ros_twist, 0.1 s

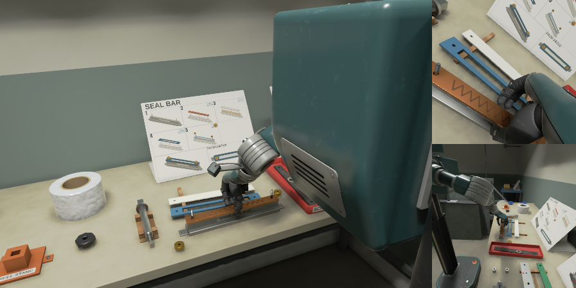R 461 43 48, -1 2 -100, 100 6 -1, 34, tips 15 22 125, 24 71 125, 7 71 125, -10 41 61, -21 39 56. Camera -214 289 526, 89 -27 -37, -31 -95 -5

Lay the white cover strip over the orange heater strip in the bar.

twist: {linear: {x: 0.053, y: 0.011, z: 0.145}, angular: {x: 0.01, y: 0.00, z: -0.04}}
gripper: {position: 0.034}
thumb: {thumb_x: 0.000, thumb_y: 0.000, thumb_z: 0.000}
index: {index_x: 0.000, index_y: 0.000, index_z: 0.000}
middle: {middle_x: 0.000, middle_y: 0.000, middle_z: 0.000}
ring: {ring_x: 0.000, ring_y: 0.003, ring_z: 0.010}
little: {little_x: -0.002, little_y: 0.004, little_z: 0.009}
